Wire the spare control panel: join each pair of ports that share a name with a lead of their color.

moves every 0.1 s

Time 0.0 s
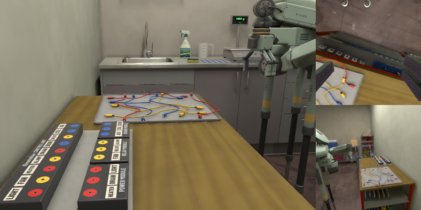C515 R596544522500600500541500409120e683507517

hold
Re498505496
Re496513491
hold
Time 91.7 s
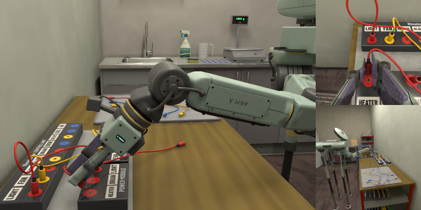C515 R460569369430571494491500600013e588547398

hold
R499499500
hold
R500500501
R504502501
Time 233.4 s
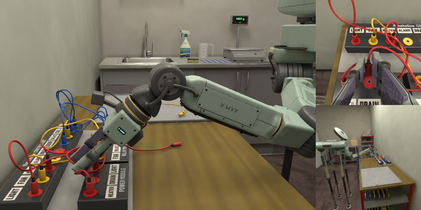C515 R458569380428569494491500600012e586559400

hold
hold
hold
R504504502
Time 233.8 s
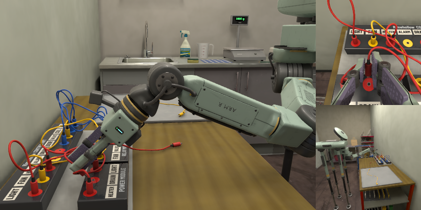C515 R458569381428569493491500600012e585558400

R508506503
R507508502
R504507501
R502505500
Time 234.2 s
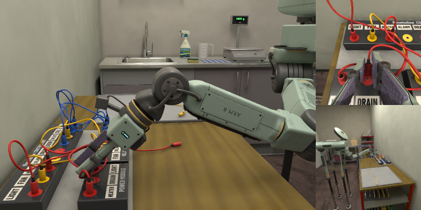C515 R461571381428569493491500600013e588561399

R502503500
R502502500
R503501500
R506499501
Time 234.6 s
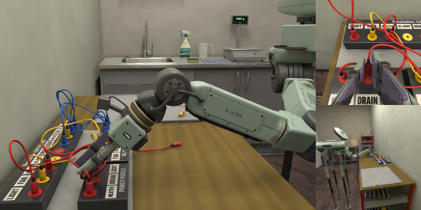C515 R461571381427569493491500600013e589561399

R509497501
R510498501
R510500501
R507501500
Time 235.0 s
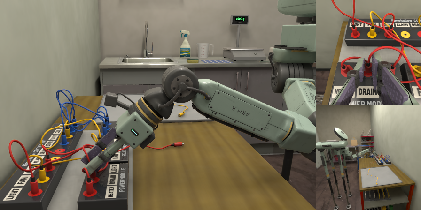C515 R465570382427568493491500600013e592562399

hold
hold
R500502500500500499490
hold
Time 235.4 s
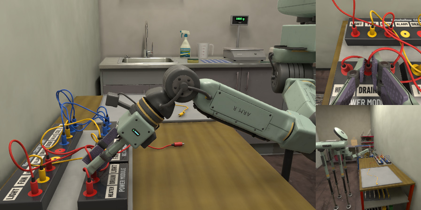C515 R465570382428569494491500600013e593562399

hold
hold
hold
hold
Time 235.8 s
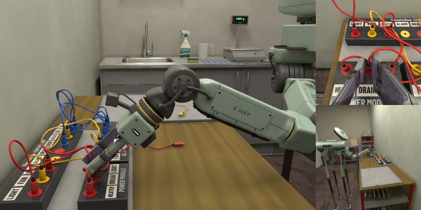C515 R465570382428569494491500600012e593562399

hold
R500502499500500501500
R499502499500500503500
R499506499
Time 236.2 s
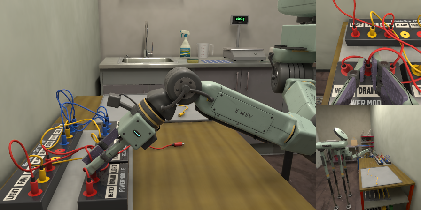C515 R465570382426567494491500600012e593563399

R499512499
R499520499
R499528499
R499530499
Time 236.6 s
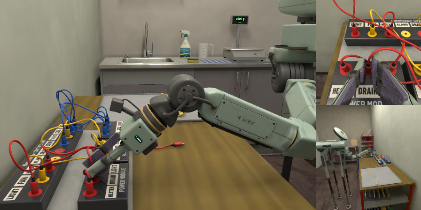C515 R465572382423564493491500600012e595566399

hold
hold
R499514499
R499504499501499495511
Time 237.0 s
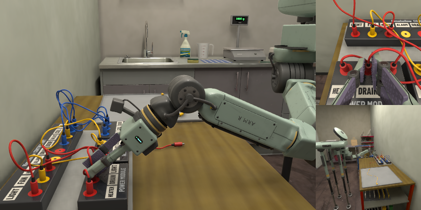C515 R465572382424564493491500600012e595567399

R499501500
hold
hold
R500499499
